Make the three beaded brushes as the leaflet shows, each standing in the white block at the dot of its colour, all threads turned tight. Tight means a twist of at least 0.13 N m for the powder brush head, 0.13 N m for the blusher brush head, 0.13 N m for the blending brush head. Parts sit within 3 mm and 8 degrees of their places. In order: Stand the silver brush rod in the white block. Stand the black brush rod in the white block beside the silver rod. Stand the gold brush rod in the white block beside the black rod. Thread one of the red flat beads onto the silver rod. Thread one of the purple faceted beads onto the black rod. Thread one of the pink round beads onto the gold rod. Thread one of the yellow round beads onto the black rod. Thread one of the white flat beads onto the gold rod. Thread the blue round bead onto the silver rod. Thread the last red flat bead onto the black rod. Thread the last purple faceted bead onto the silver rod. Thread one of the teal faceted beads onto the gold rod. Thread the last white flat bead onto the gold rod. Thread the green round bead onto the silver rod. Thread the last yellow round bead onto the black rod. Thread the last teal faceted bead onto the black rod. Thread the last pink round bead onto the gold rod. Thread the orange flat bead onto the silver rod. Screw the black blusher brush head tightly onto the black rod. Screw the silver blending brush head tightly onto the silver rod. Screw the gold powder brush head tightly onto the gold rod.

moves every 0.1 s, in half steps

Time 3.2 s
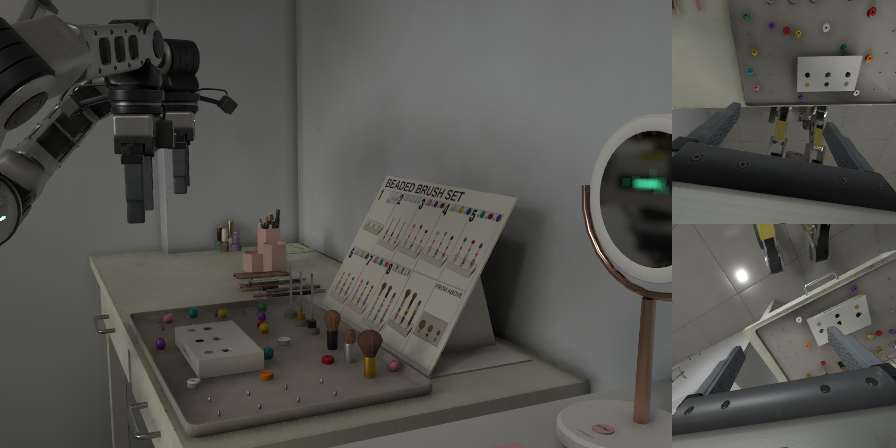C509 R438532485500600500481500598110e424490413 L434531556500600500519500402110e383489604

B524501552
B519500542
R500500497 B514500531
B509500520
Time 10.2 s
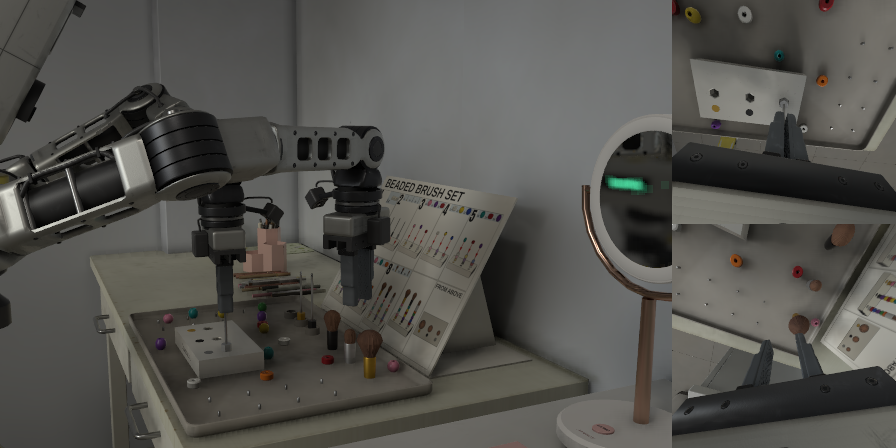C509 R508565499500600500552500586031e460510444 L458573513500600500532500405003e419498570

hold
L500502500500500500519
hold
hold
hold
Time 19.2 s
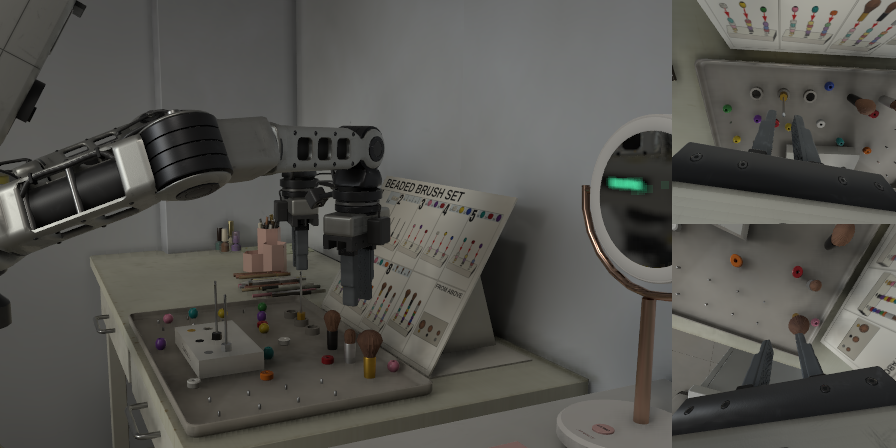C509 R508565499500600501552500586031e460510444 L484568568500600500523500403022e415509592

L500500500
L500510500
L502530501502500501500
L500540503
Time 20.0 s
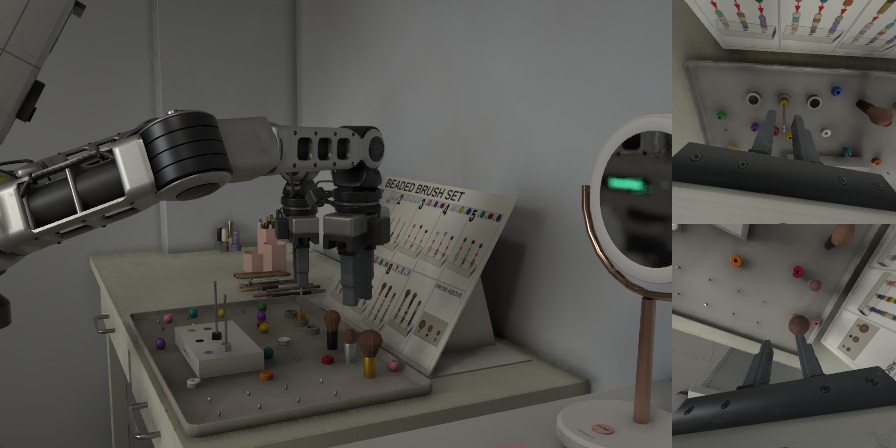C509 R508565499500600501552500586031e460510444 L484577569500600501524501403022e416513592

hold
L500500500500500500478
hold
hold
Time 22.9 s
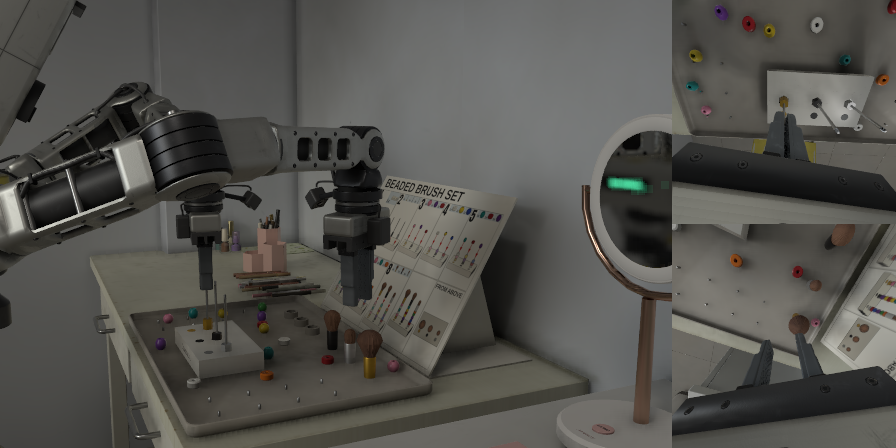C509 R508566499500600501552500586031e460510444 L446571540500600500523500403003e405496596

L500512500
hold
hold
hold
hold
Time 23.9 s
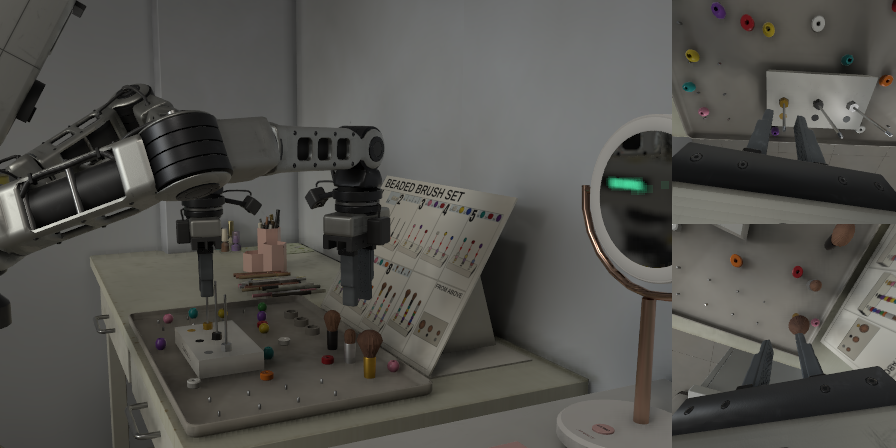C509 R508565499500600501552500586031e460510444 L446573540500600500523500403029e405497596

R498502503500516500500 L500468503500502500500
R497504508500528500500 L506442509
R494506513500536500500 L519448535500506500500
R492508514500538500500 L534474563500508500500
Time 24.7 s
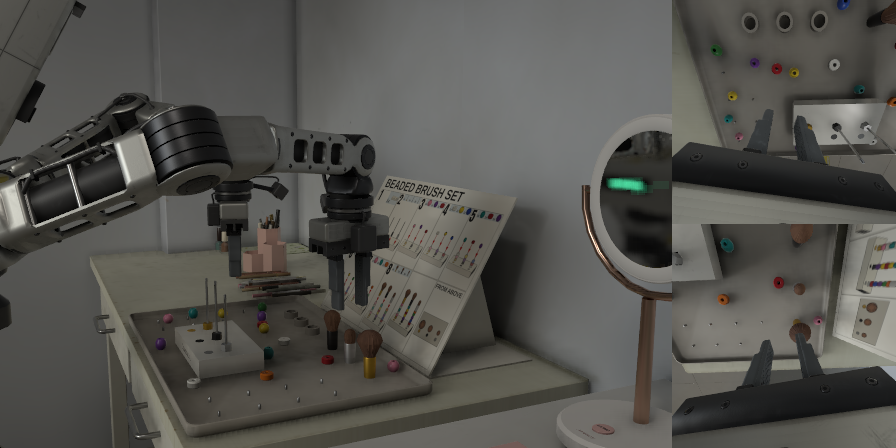C509 R505569504500600500584500554031e460508448 L457570559499600500515500401029e401502604

R489514519500536500500 L535570569501508498500
R489514519500538500500 L533570565501508498500
R488514521500538500500 L527564551501508498500
R489514519500536500500 L520556538500508500500
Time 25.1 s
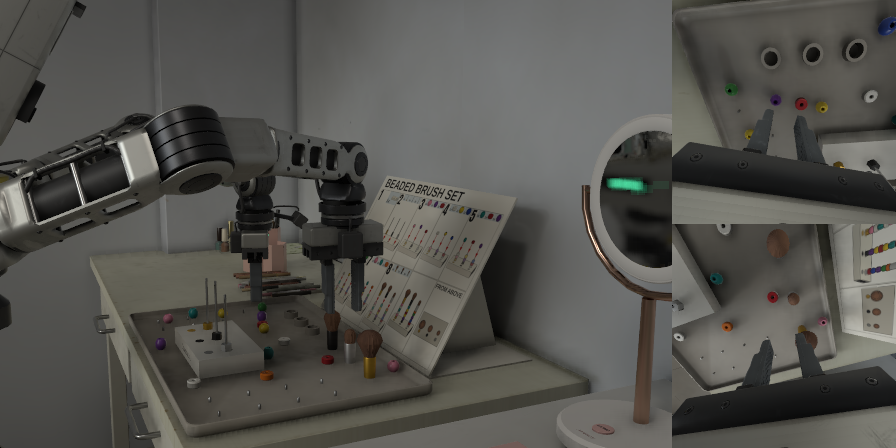C509 R502572508500600500596500528031e460508450 L464585573500600500509500400029e403512607

R487514518500536500500 L511532520e506514502
R487514518500536500500 L503510507501502498500
R487514518500536500500
R489516519502536501500
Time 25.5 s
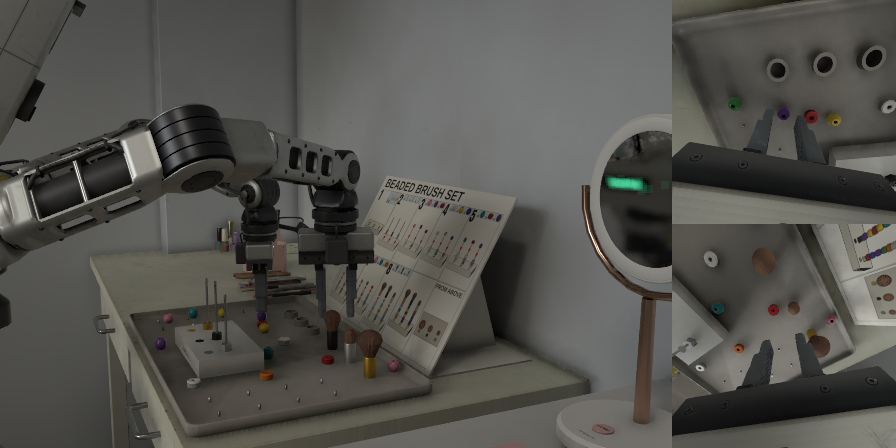C509 R500575512500600500600500501031e460508453 L465589575500600500506500400029e404514608

R489516519502536501500
R489516519500536500500
R490516517500536500500
R492516514500536500500
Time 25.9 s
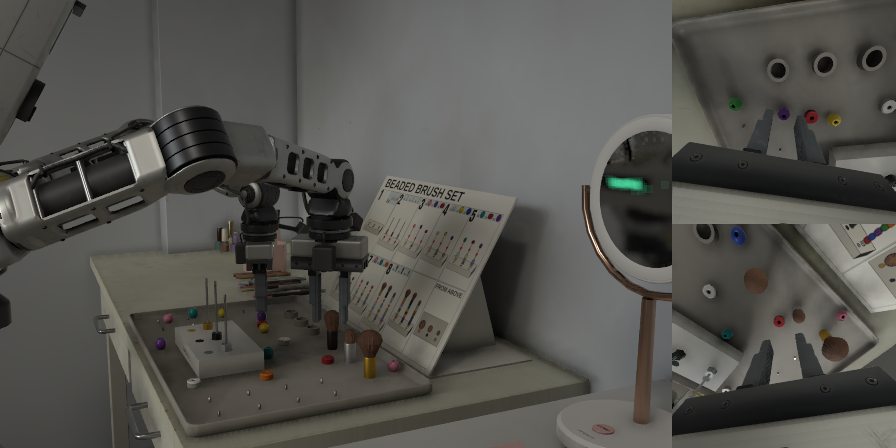C509 R498578516500600500597500474031e460509457 L465589575500600501507501400029e404514608

R493514510500536500500e495494514
R494512508500536500500
R495508507500536500500
R498508503500534500500
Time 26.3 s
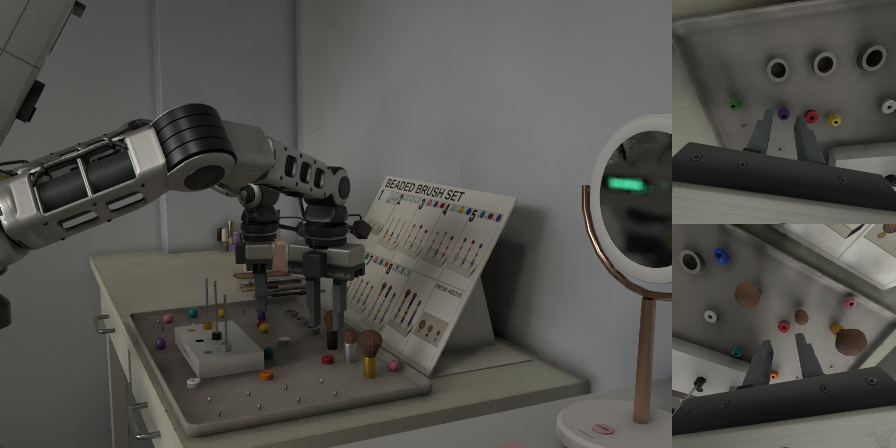C509 R496581518500600500586500449031e459508459 L465589575500600501507501400029e404514608

R500504500500522500500
hold
hold
R503522502500508500500e506516502
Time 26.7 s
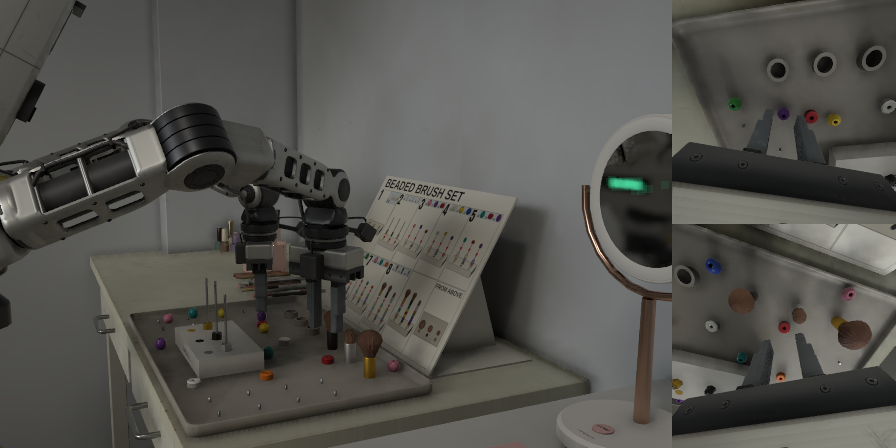C509 R496582518500600500581500441031e459508459 L465589575500600501507501400029e404514608

R505546503500516500500e512534501
R503554502500514500500e512536501
R500546500
R498534499
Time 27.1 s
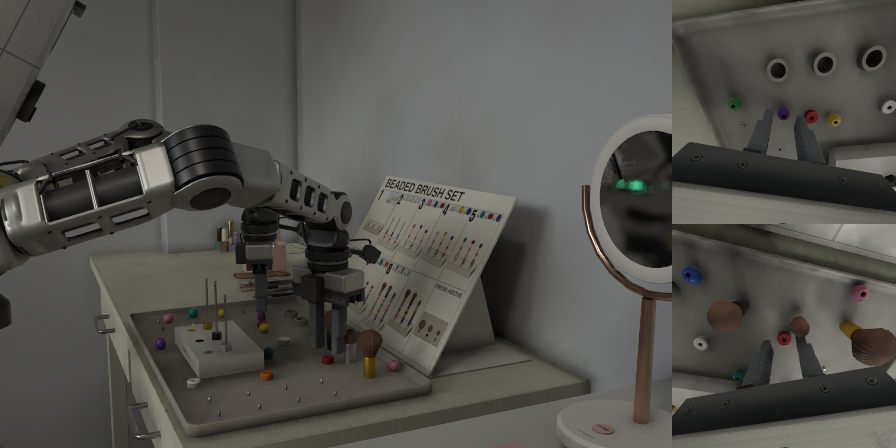C509 R497591519500600500575500434031e461515460 L465589575500600501507501400029e404514608

R500524500
R500512500
R500504500
hold
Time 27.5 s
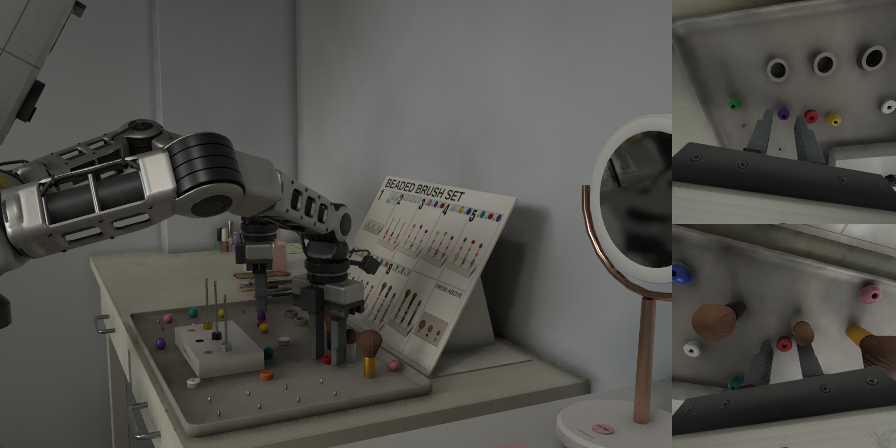C509 R497595519500600500575500434031e461516460 L465589575500600501507501400029e404514608

hold
R500500500500500500483
hold
hold
hold
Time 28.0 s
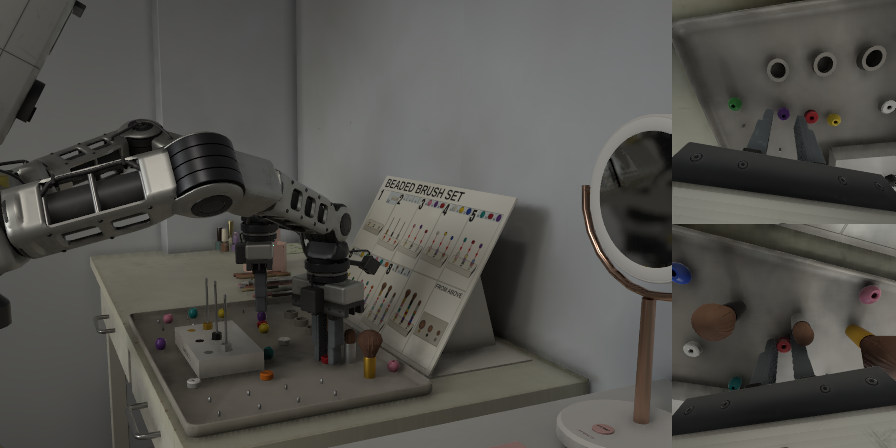C509 R497595519500600500575500434018e461516460 L465589575500600501507501400029e404514608

R493482500500502500493
R482452497500508500504
R463430493500516500500
R439424489500522500500
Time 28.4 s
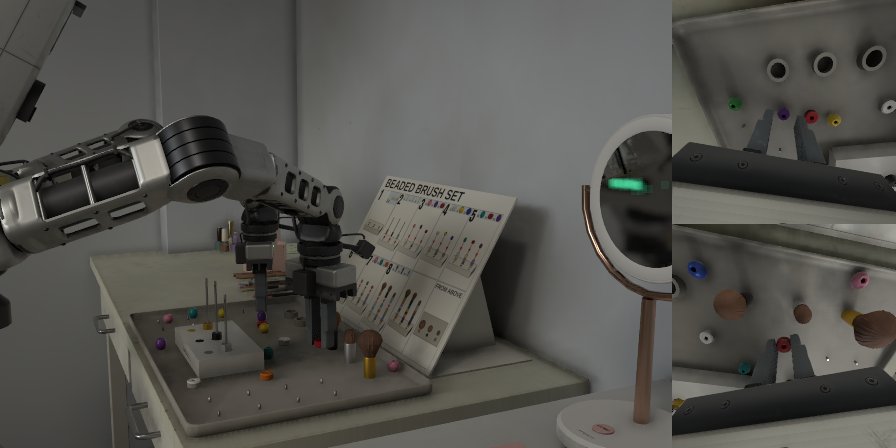C509 R493586518500600500571500430018e460510457 L465589575500600501507501400029e404514608

R422426486500524500500
R416430484500526500500e465428466
R411436484499526502500
R408440484499526502500
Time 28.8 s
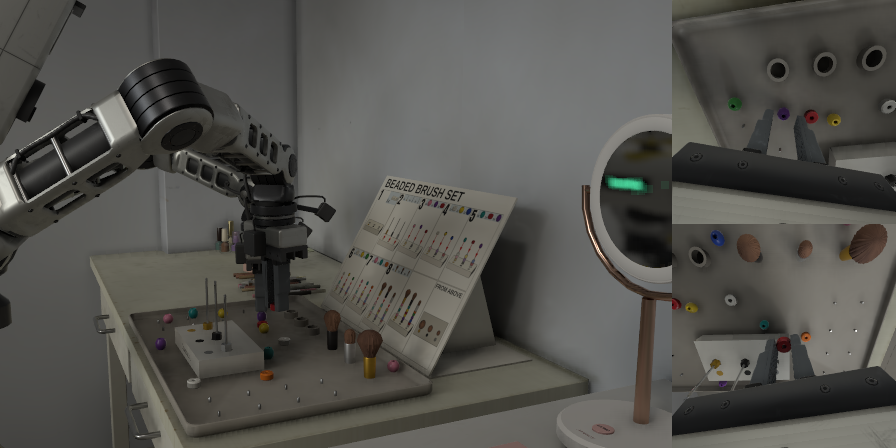C509 R477573516501600501558500419018e453495449 L465589575500600500507500400029e404514608

R413452485499524502500
R424474486500524503500
R446492489500520503500
R475498494499510502500
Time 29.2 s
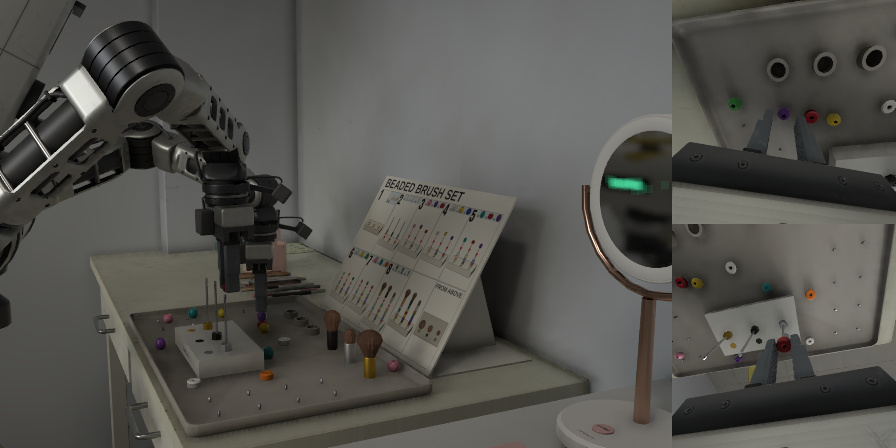C509 R460564512501600501543500410018e446487444 L465589575500600500507500400029e404514608

hold
hold
hold
R500504503 L502514501
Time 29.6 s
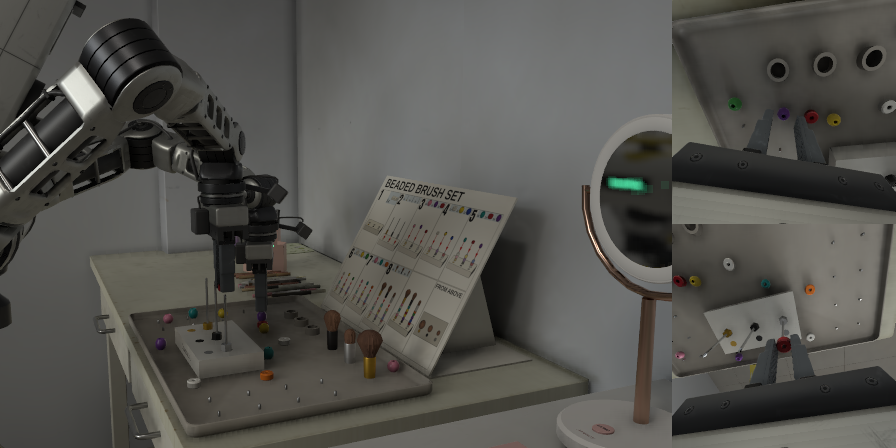C509 R458564512500600500541500409018e446486445 L465589575500600501507501400029e404514608

R502508504 L502526501
R503514502 L502528501
R502522501 L500520500
R500546500 L500512500
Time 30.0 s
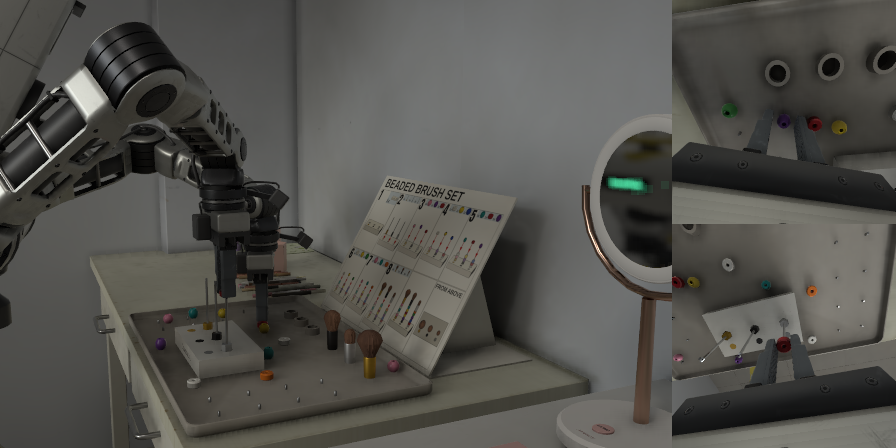C509 R459567513500600500541500409018e447488446 L465594575500600501507501400029e405516608

R500570500 L500504500
R498580499e518522523
R500576500e514520525
R500546500
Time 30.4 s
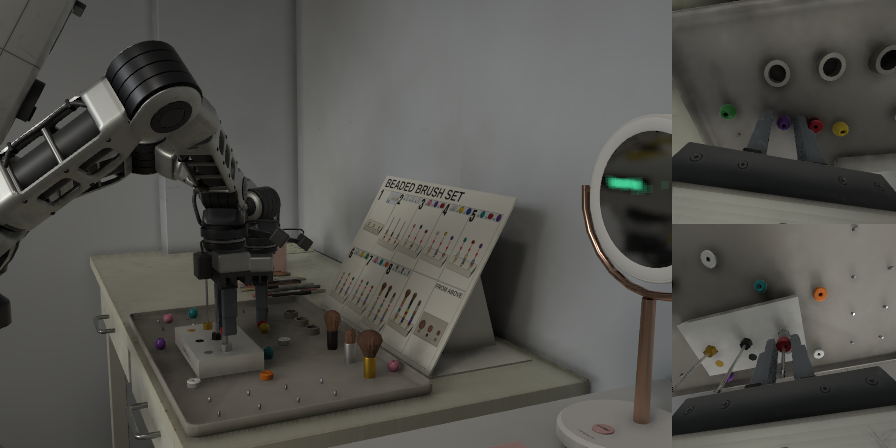C509 R458581513500600500541500409018e451492450 L465595575500600501507501400029e405516608

R500516500
hold
hold
hold
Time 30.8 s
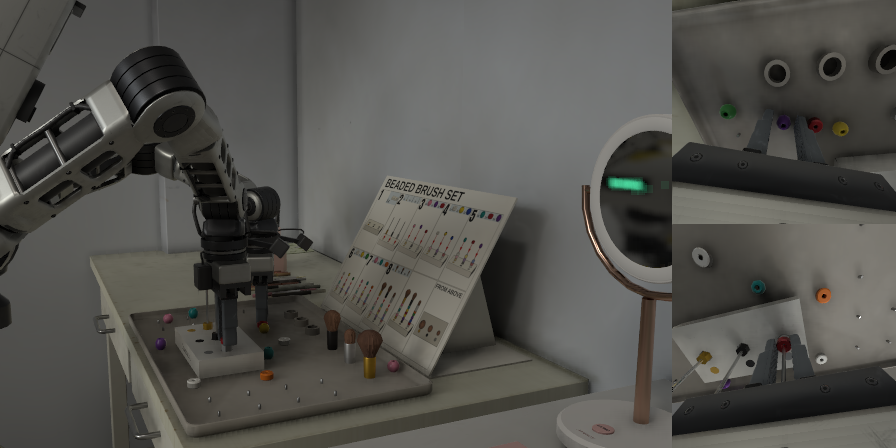C509 R459585513500600500541500409018e451493451 L465595575500600501507501400029e405516608

hold
R500500500500500500510 L500500500500500500482
R500500500500500500507
hold
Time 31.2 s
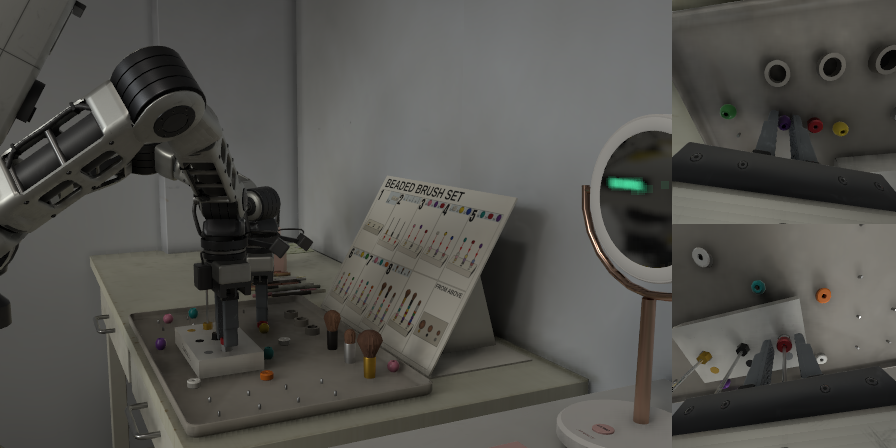C509 R459585513500600500541500409025e451493451 L465595575500600501507501400016e405516608

hold
R506484499 L499488494500500500493
R513456499501500498500 L496466485500500500504
R536438498502500497500 L494448471
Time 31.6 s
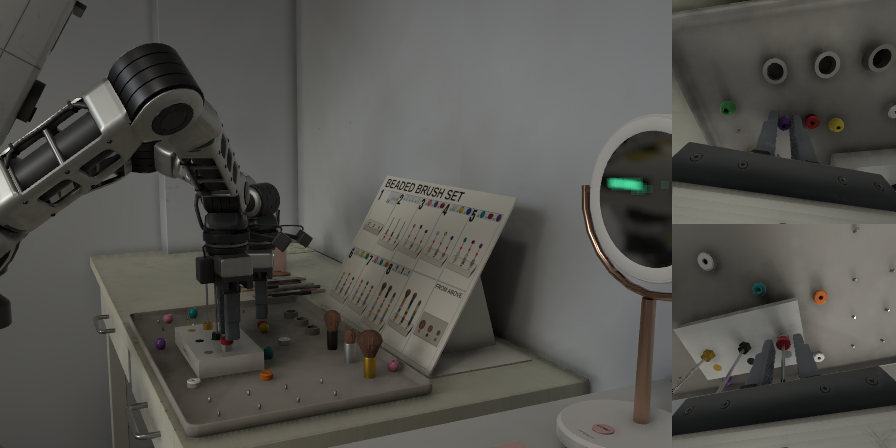C509 R460581513501600500541500409025e451492449 L465592574500600501507500400017e405515608

R564440496503500495500 L490444459e499468487
R587452495502500494500 L487446449499500502500e501464481
R597462495502500494500 L484448442
R601472495502500494500 L484450440
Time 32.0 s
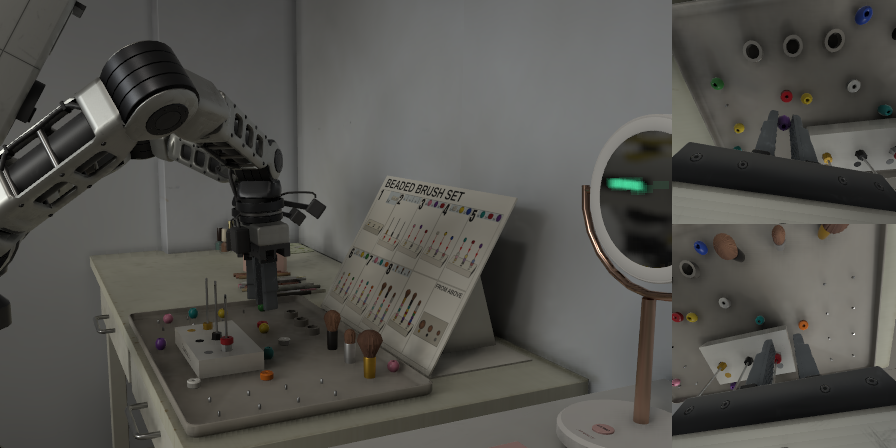C509 R477570512504600502541500409025e451493446 L462580564500600500507500400017e405508604

R604482495502500494500 L485450435
R604492495502500494500e526540511 L484452432
R604502495502500494500e528548515 L482454431
R602516494503502492500e524546525 L481458430
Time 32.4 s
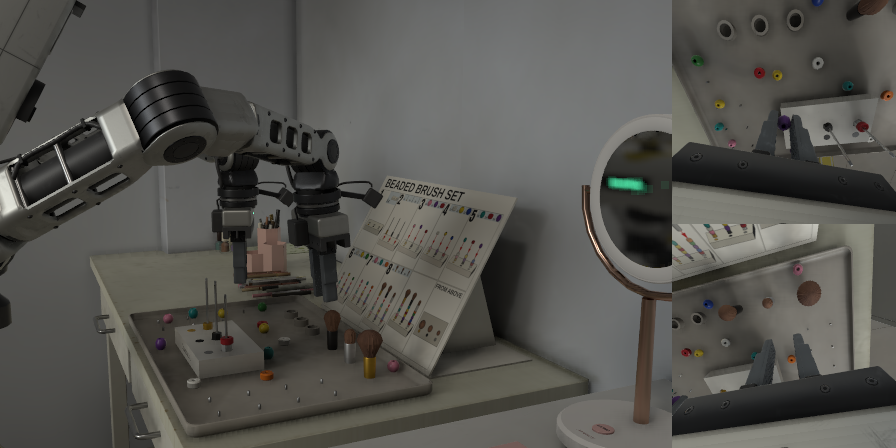C509 R496567510507600504541500409025e456501448 L459570551500600500507500400017e406501598

R598532496503500492500e521548532 L482462428
R588550496503500492500 L484466430
R570572498503500492500 L484474432
R549580500503500492500 L484486440
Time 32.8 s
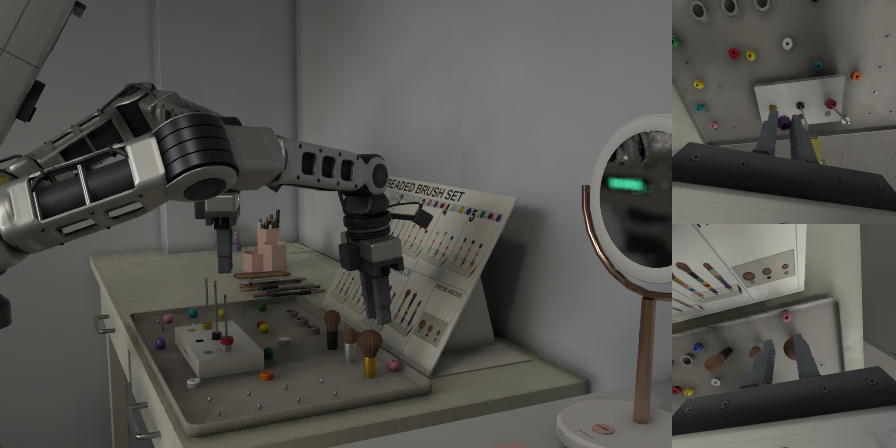C509 R518578509512599506540500409025e461512455 L454562534500600501507501400017e409496590

R529576501503500492500 L486500446e511488466
R513556502 L490506461
L495504482
R499506502
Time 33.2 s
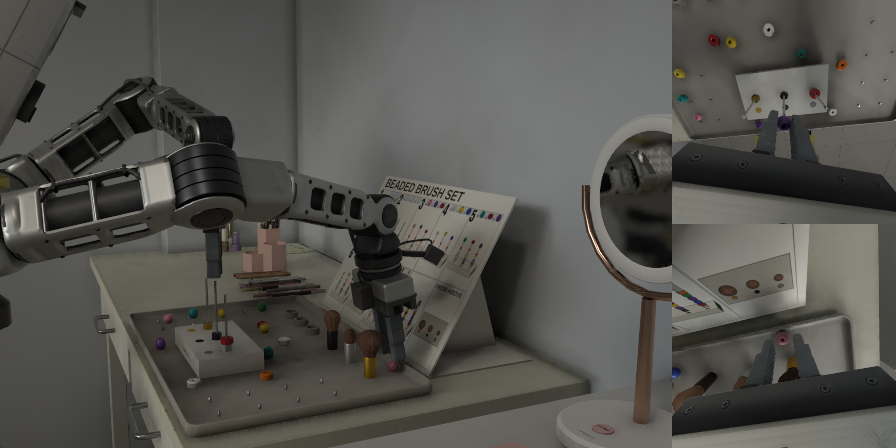C509 R522589509515599507540500409025e463519456 L452562526500600501507501400017e411495584

hold
hold
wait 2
L500500503
hold
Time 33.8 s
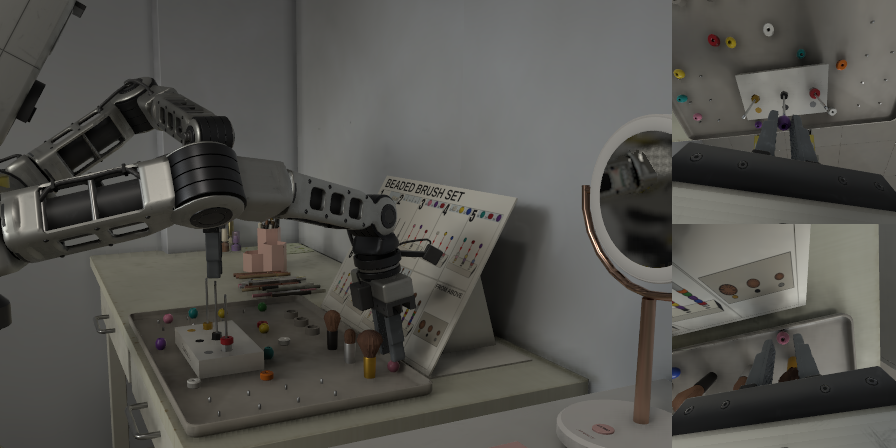C509 R521589509516599507540500409025e463519456 L452562526500600500507500400017e411495584

hold
hold
R502512501 L500504497
R500526503501500498500 L500508497
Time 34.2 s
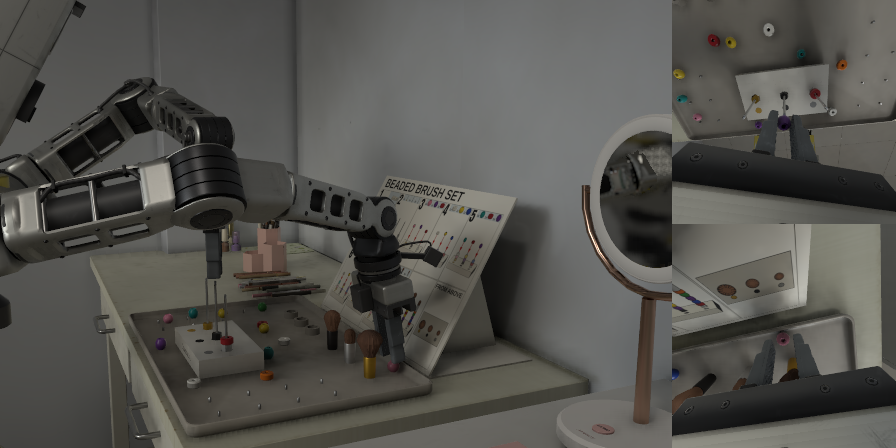C509 R522591509516599507540500409025e463519456 L452563526500600500507500400017e411495584

R500528503 L498512499
R499520502e506518499 L500520500
R500510500e505516496 L500536500
L501552498
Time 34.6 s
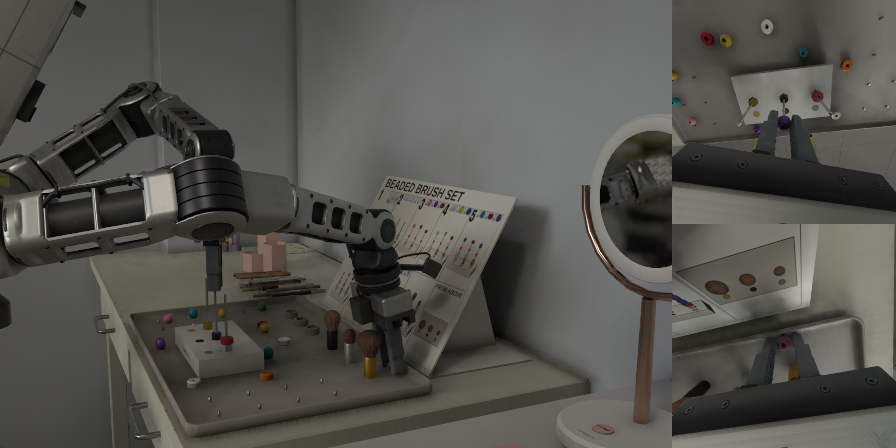C509 R522595509516598507540500408025e463523455 L452569526500600500507500400017e412496584

R500500500 L500560500
L500562500
L500560500
L500556500e512518496
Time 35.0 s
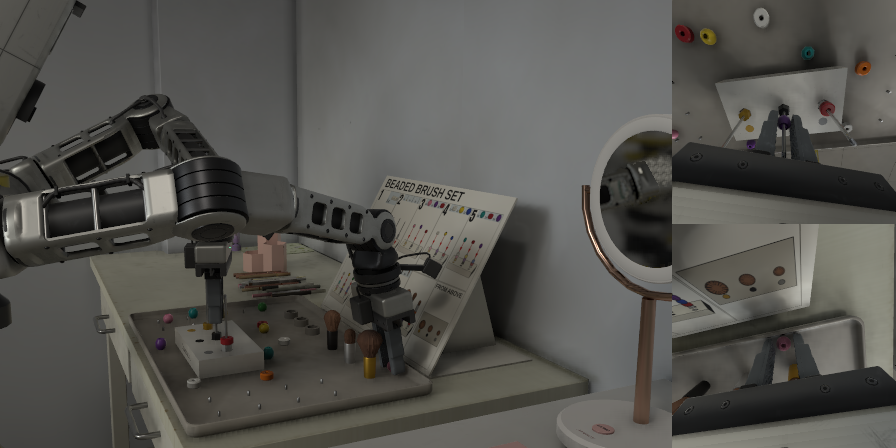C509 R522595509516598507540500409025e463523455 L452582526500600500507500400017e416502584

L500534500
hold
L500500500
hold
R500500500500500500487 L500500500500500500512
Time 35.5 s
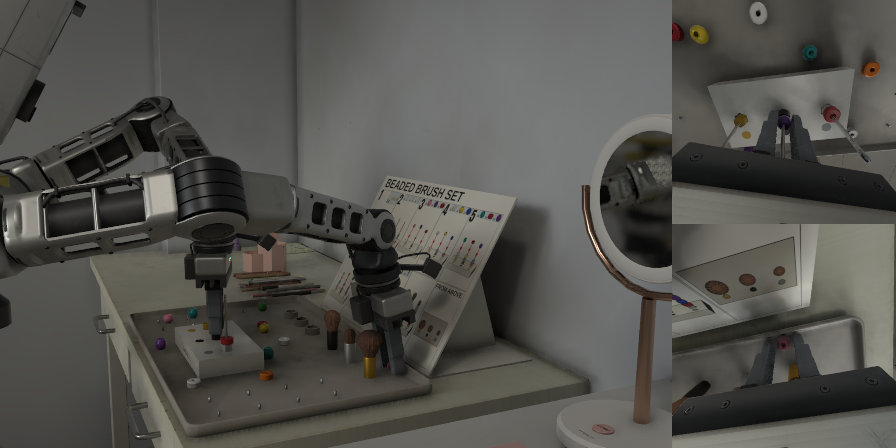C509 R522595509516598508540500409025e463523455 L452585526500600500507500400017e417503583

hold
hold
hold
R500494500500500500493 L500494500
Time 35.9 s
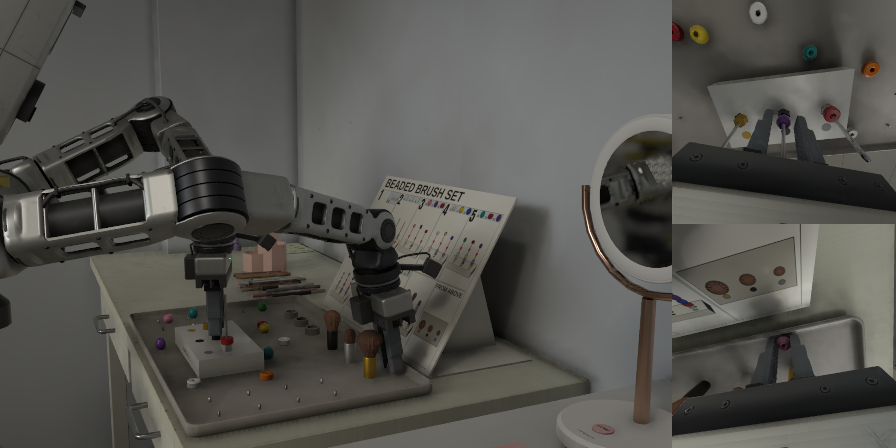C509 R522595509516598508540500409018e463523455 L452585526500600500506500400029e417503583

R500466500500500500504 L500470500
R496432502 L499440502500502500500
R481410506500502500500 L499416502
R464408513 L500406507500502500500e471462506
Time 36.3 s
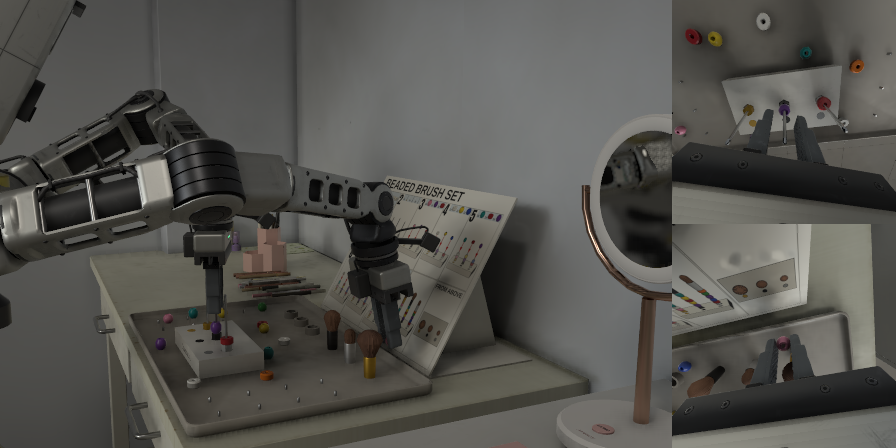C509 R520582510517598508540500408017e462516454 L452574526500600500506500400029e414499585

R439422523499504502500 L498408523500502500500e464464516
R419442531 L494422543500504500500e462474530
R406460536500502500500 L492460567e463494550
R402470538500502500500 L489500585500502500500e461510563
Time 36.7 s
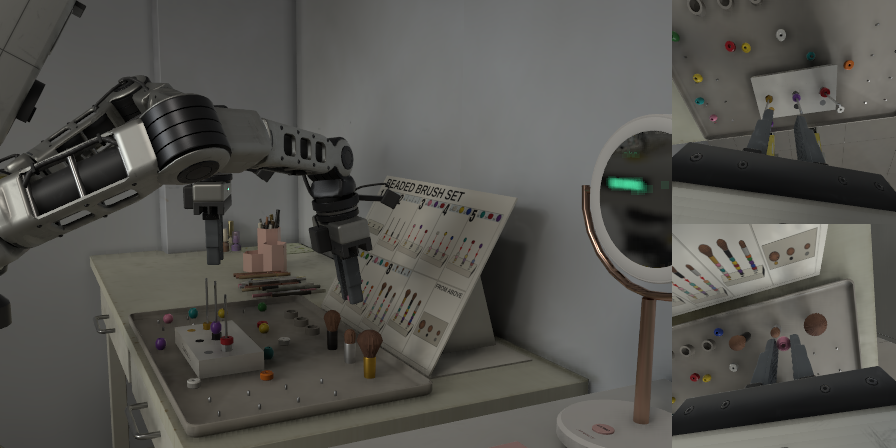C509 R504568516517598507538500408017e458504451 L451558535500600500504500400029e406494591

R399478539499504502500 L489532592500502500500e461524566
R398484541 L488546590500504500500e463530562
R398486541502502501500 L488552587e465532556
R398486541502502501500 L489554585502502501500
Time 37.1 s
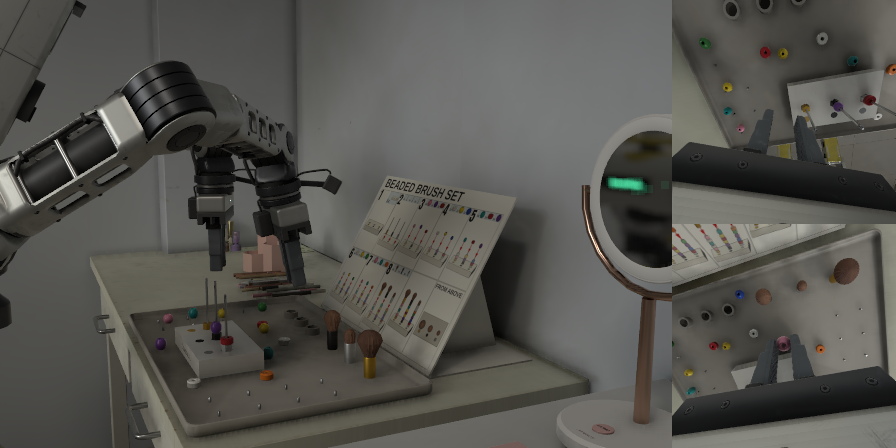C509 R485565524517598506536500407017e453496454 L449565552500600499501499400029e398500605

R399488539 L490556584502502501500
R398490541499502502500e469466537 L490558581500502500500
R398492541500504500500 L489560578500504500500
R399496539 L490562576
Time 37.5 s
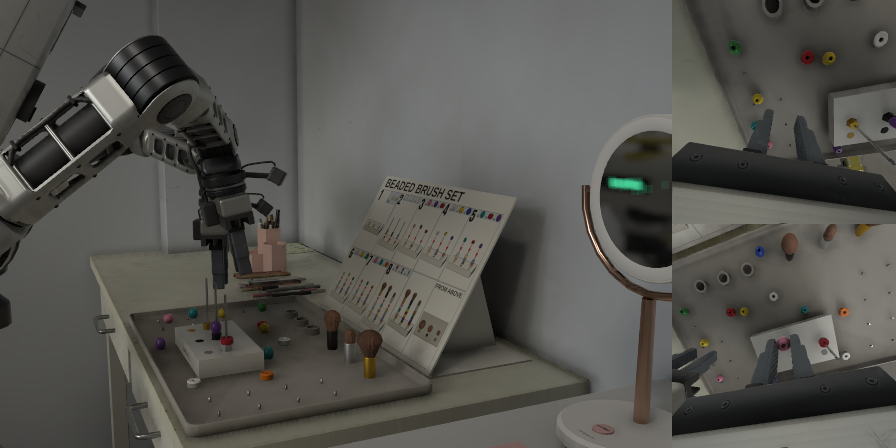C509 R460562534517598506534500406017e447488461 L446579572500600499499499400029e390509615

R415506533 L493558561503502500500e475528524
R436514525500502503500 L495550545501502498500e485520514
R464510513 L498530523
R488504504 L500510507500500500500
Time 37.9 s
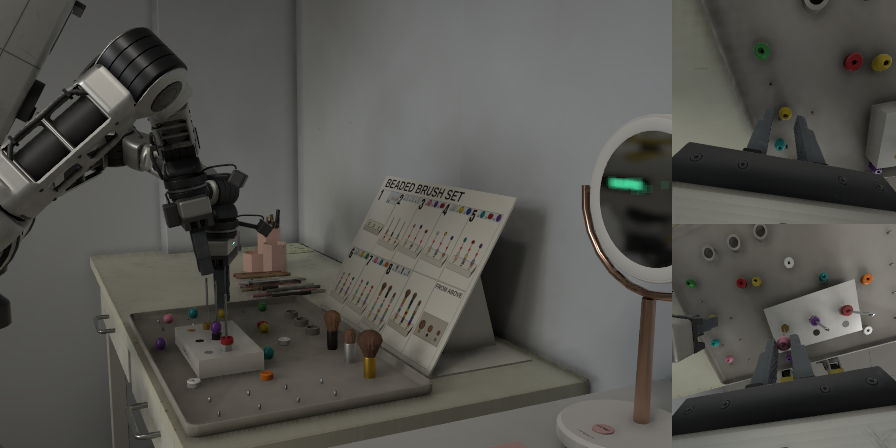C509 R446564540517598506533500405017e443486468 L445589582500600499498499400029e386514619

R500500500500500500500 L500500500
hold
L500502500500502500500
R500504500 L501514496500510500500
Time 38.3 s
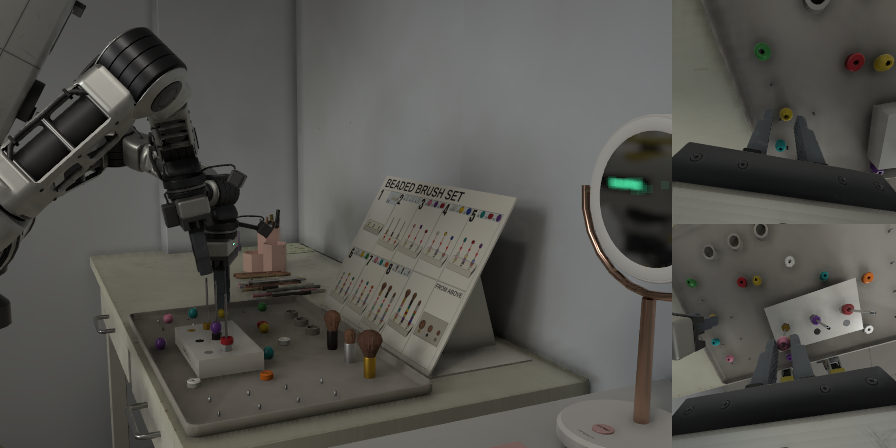C509 R446564540517598506532500405017e443486468 L445590583500600500497500400029e387514619

R502508501 L502524494500518500500
R502514501 L501526496
R502522501 L500520497500504500500
R500546500 L500510500
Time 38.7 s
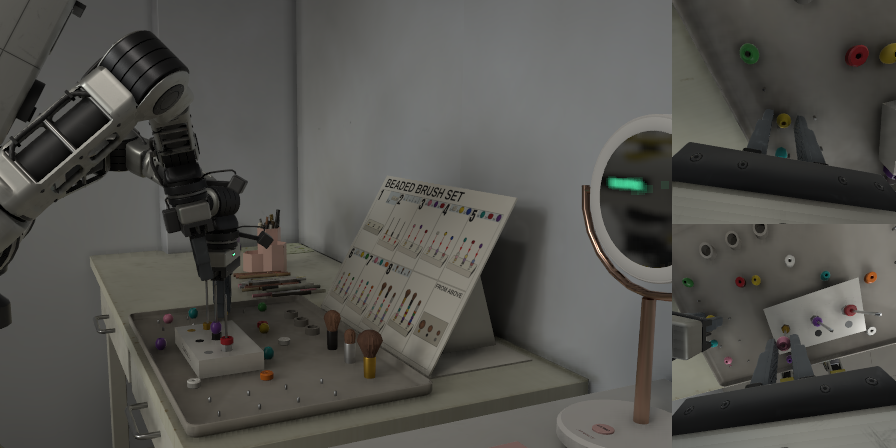C509 R446567540517598506533500405017e443487469 L446594582500600500489500401029e388516619

R500568500 L500504500
R500580500
R500576500
R500546500
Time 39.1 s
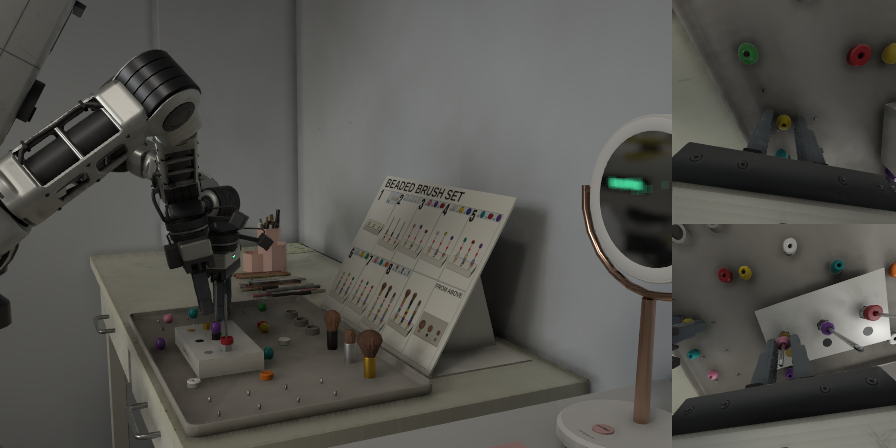C509 R446581540517598506532500405017e446493474 L446595582500600500489500401029e388516619

R500516500
hold
hold
R500500500500500500511 L500500500500500500483
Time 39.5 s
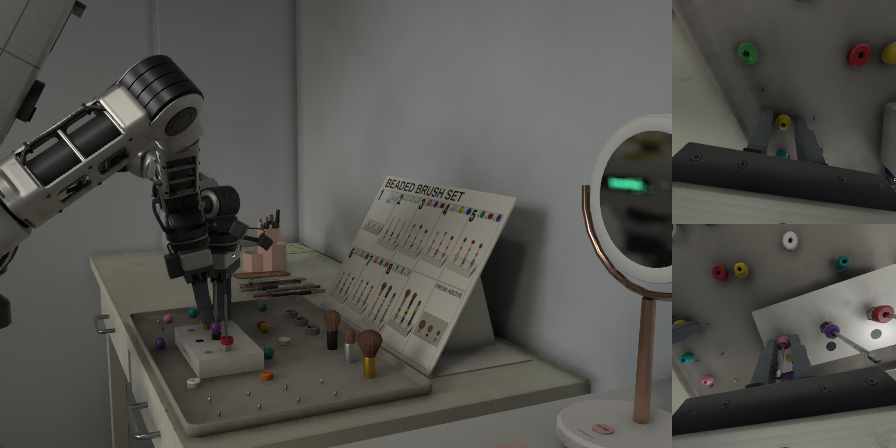C509 R446585540517598506532500405017e446494475 L446595582500600500489500401029e388516619

hold
hold
hold
R500494500 L500500500500500500494
R500468500
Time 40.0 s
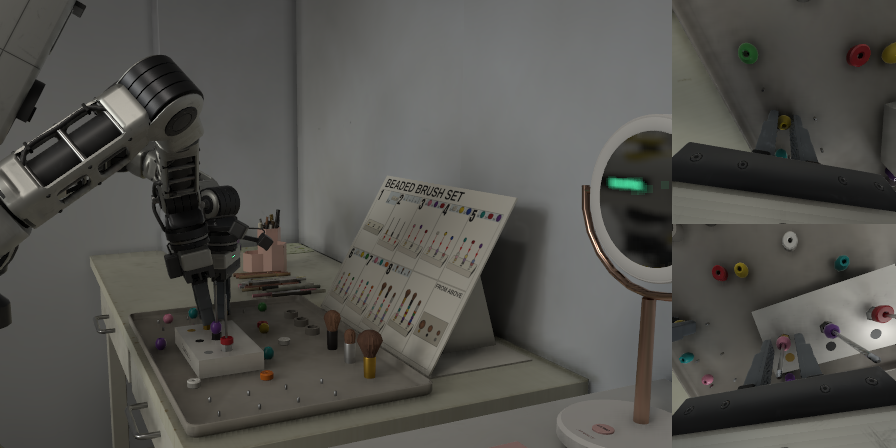C509 R446584540517598506533500405028e446493475 L446595582500600500489500401017e388516619

R501440498499500502500 L500496500
R504418498498500503500 L501472491
R511408495498500506500 L503448482500498500500
R531416490498500506500 L504438463502496501500
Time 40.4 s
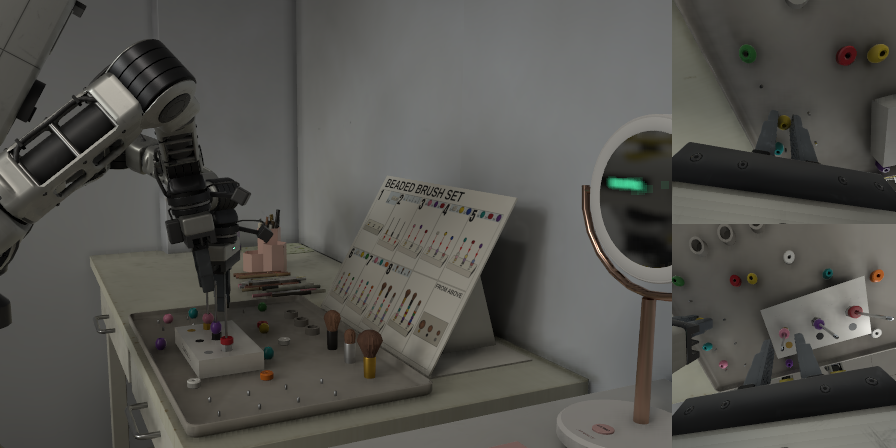C509 R447568539515599505533500405028e445489469 L446589580500600500489500401017e388514619

R558434484498500506500 L505438447502494501500
R579464478498500506500 L509440435500494500500e526460470
R592490474497500505500 L510442431498494499500e528458464
R594510474497500505500 L509446428500494500500
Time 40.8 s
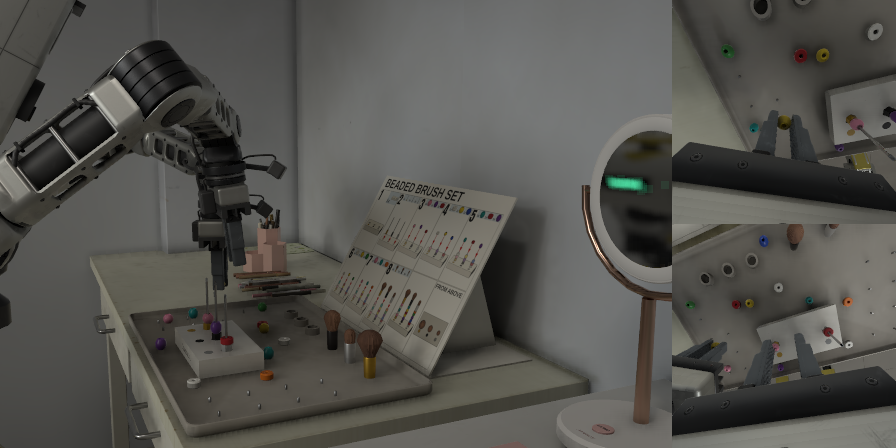C509 R463559535510599504533500405028e449491462 L447576567500600500494500400017e393506612

R594518474498500503500 L510450426499494502500
R594522474498502503500 L510452424499494502500
R592526474499500504500 L509456421500494500500
R592528474499500504500 L510460419500494500500e534468445
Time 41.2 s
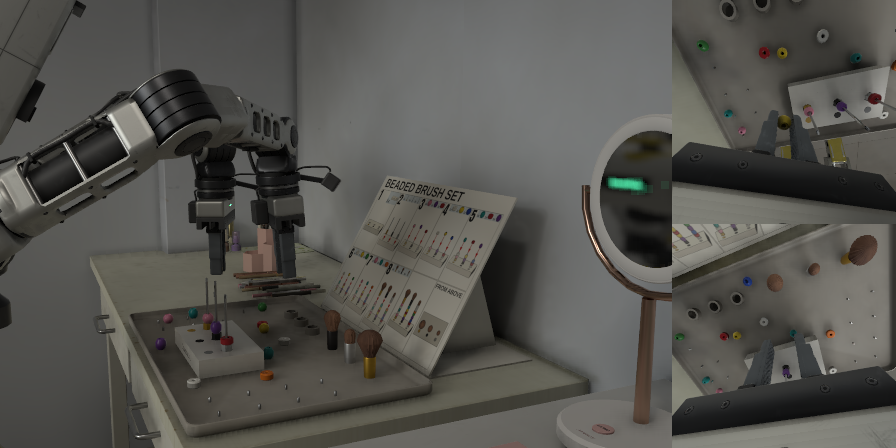C509 R483564529506600502533500405028e455500460 L449566550500600501498501400017e401499602

R592530474498500503500 L512464418498494499500e532470441
R591532476497500505500 L509472418498494499500e532478441
R588536476 L508482423500494500500e532484441
R570538481499500504500 L509502435500494500500
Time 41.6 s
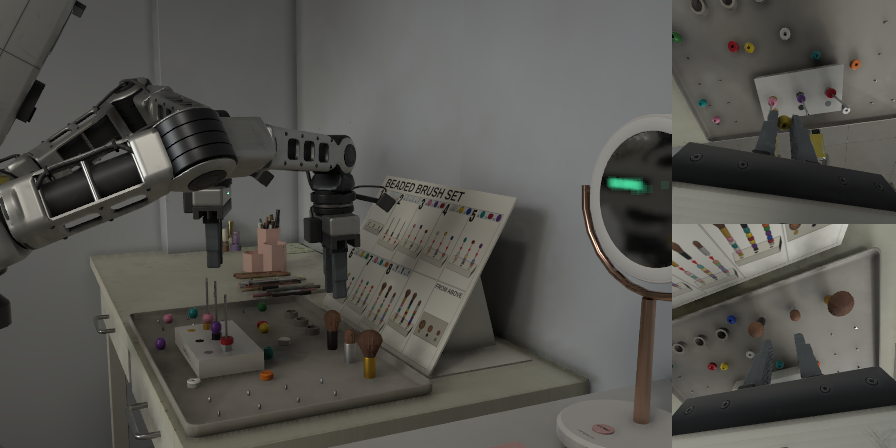C509 R500569524502600501532500405028e459510464 L451560535500600501503501400017e408494589

R549536486498500503500 L507520451498494499500
R526522494499500502500 L503518475
R508508499 L500506493
hold
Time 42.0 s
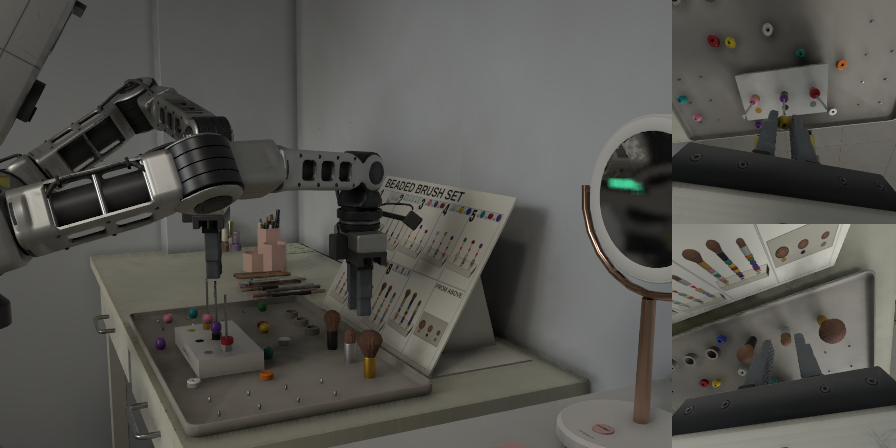C509 R509576521500600500532500405028e460517468 L452562526500600500506500400017e411495584

hold
L502504501
L500508500
L500514500
